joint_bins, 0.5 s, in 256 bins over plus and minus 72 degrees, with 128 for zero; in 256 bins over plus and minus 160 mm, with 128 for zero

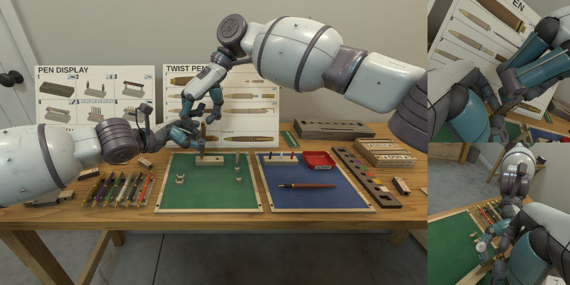R joints 130 21 -83 68 125 -86 -69, 807 35 140, 0 0 -100, -46 89 0, 8, tips 24 38 134, 26 79 135, 9 54 93. L joints 112 54 -83 111 52 -25 111, 809 31 82, 8 -90 -42, -99 -13 9, 0, tips 25 -43 134, 28 -71 136, 9 -55 79. Torso joints 276. Base. Head 0 32. Camera 268 0 420, 84 0 -53, 0 -100 0

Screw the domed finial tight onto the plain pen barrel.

128 128 128 128 128 128 128 4 128 132 128 128 124 128 128 128 128 128 128 128 128 128 128 128 0 128 128 128 128 128 128 128 128 128 128 128 128 128 128 128
